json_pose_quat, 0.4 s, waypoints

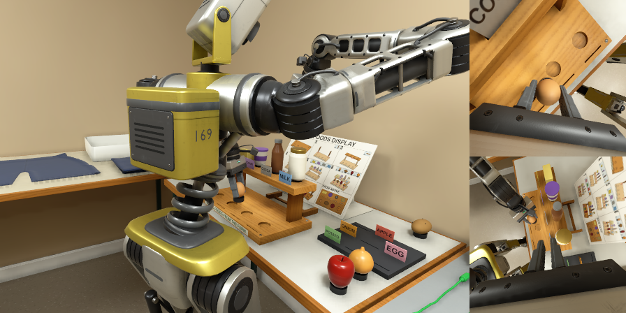R 363 -53 383, 16 45 -88, 94 -33 0, 12. L 330 126 95, 5 -26 -96, -98 -19 0, 42. Base. Camera -452 -463 462, 77 60 -24, 62 -78 3
{"right": {"position": [0.363, -0.053, 0.383], "rotation": [0.141, -0.791, -0.561, -0.200], "gripper": 0.012}, "left": {"position": [0.330, 0.126, 0.095], "rotation": [0.086, 0.764, -0.631, 0.101], "gripper": 0.042}, "base": [0.000, 0.000, 0.000]}

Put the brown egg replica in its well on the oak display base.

{"right": {"position": [0.364, -0.053, 0.383]}, "left": {"position": [0.380, 0.239, 0.092], "rotation": [0.085, 0.764, -0.632, 0.100], "gripper": 0.036}}
